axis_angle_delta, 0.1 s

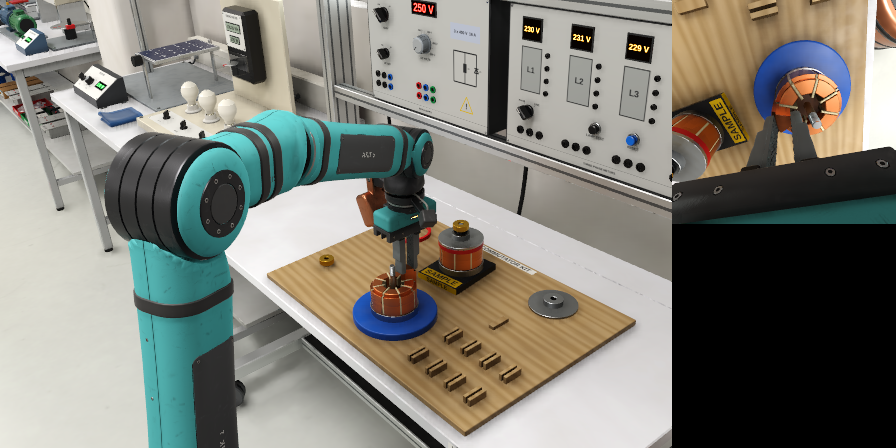R 574 347 111, -3 0 -100, -99 -16 3, 17. Camera 30 -612 796, 35 81 -47, 90 -44 -9

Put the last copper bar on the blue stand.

position: -0.1 0.1 -0.6; gripper: 0.0
